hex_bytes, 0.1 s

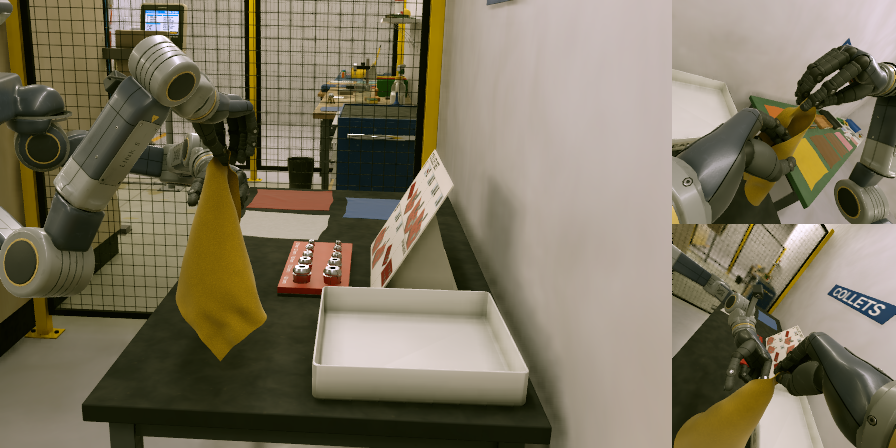R -168 196 1072, 13 91 40, 27 -42 86, 0, tips 14 44 123, 22 50 126, 5 48 126, -12 47 122, -28 49 110. L -203 272 1084, -31 26 -92, -95 0 32, 20, tips 15 -29 124, 24 -64 126, 6 -64 125, -10 -40 66, -21 -39 60. Base. Camera 554, 1 27 96, 100 -2 0

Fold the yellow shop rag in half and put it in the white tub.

800800800800800800FFF800800800800800800800800800800800800800800800800800800800800800CB6800800800800800800800800800800800800800800800800800800
